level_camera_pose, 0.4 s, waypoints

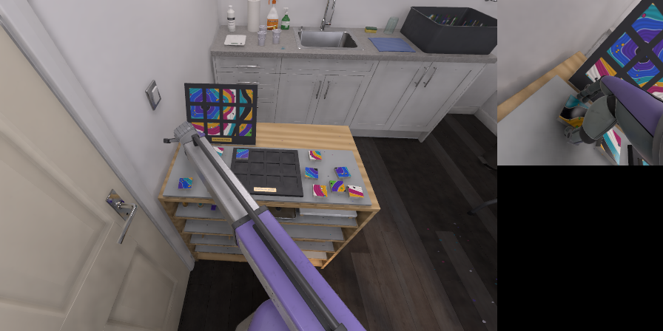R -251 717 712, 0 100 1, -4 -1 100, 62, tips 15 9 122, 24 86 123, 6 86 123, -9 32 79, -18 32 70. Base. Camera 751, 0 76 65, 100 0 0
R437679428500600501496499600062t500500500i500500500m500500500r500500500l500500500 B500500500

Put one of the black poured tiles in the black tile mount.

R437680428500600501496499600057t500504500i500498500m500496500r500500499l500501500
